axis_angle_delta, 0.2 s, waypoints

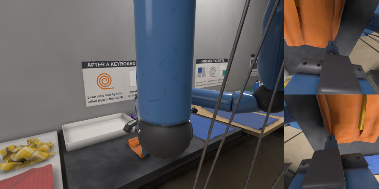R 369 -109 26, 0 0 -100, 100 0 0, 2. L 366 81 26, 0 0 -100, -100 0 0, 2. Base. Camera -127 381 388, 84 -50 -20, -51 -86 -4

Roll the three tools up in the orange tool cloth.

right position: 0.5 0.0 1.7; rotation: -0.59 0.10 -0.80 0.2; gripper: 0.3
left position: 0.6 0.0 1.7; rotation: 0.77 0.11 0.63 0.1; gripper: 0.3
